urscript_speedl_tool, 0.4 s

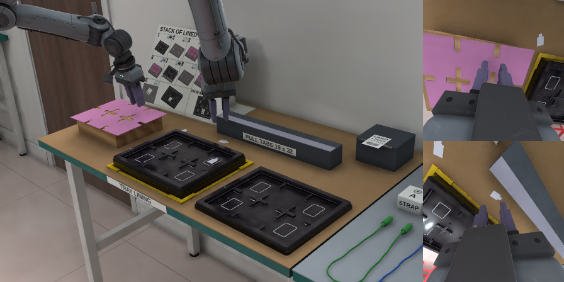R -17 645 1546, -1 100 6, 97 0 24, 27. L -285 629 1682, 15 98 15, 71 0 -70, 24. Base. Camera 732, -3 42 90, 100 7 0

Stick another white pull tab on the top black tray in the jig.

speedl(in_tool([0.002, -0.003, 0.023, 0.06, 0.07, -0.68]), a=5) # right
rq_move(182) # right
speedl(in_tool([0.000, 0.000, 0.000, 0.00, 0.00, 0.00]), a=5) # left
rq_move(191) # left
set_base([0.000, 0.000, 0.000])
